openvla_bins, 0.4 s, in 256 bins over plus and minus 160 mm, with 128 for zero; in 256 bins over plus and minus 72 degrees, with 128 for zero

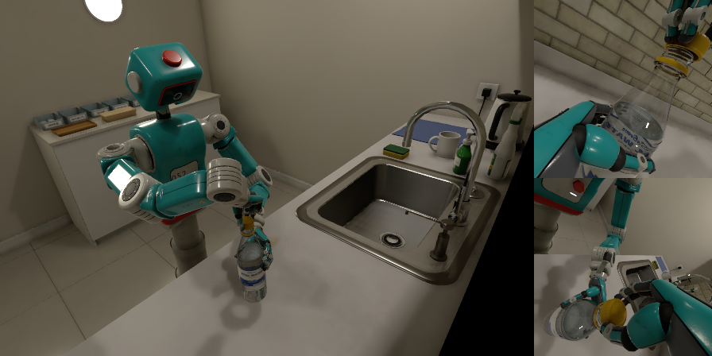R -44 90 650, 5 87 49, 36 -47 81, 25, tips 10 12 82, 16 46 83, 4 47 83, -6 28 38, -15 28 34. L -37 183 702, -43 58 -69, -90 -17 41, 55, tips 10 1 83, 13 -65 83, 3 -63 84, -9 -64 81, -19 -64 70. Camera 617, -6 -87 -49

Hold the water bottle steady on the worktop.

129 132 130 128 129 128 42 128 128 128 128 128 128 128 128 128 128 128 128 128 128 128 128 128 128 128 128 128 162 128 128 128 128 128 128 128 128 128 128 128 128 128 128 128
